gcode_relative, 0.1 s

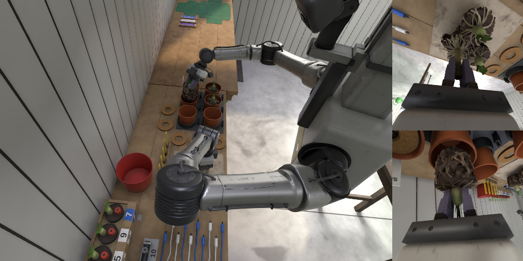R 638 -255 173, 22 56 -80, -93 38 0, 21. L 383 160 164, -1 0 -100, 56 -83 0, 13. Base. Camera 243 640 956, 23 -61 -76, -91 -41 6

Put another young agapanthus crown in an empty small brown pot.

T1 G91 G1 X-0.3 Y0.4 Z-12.5 A0.0 B0.0 C0.0 S17.9
T2 G91 G1 X-0.5 Y0.2 Z-0.2 A0.1 B-0.2 C-8.6 S0.0
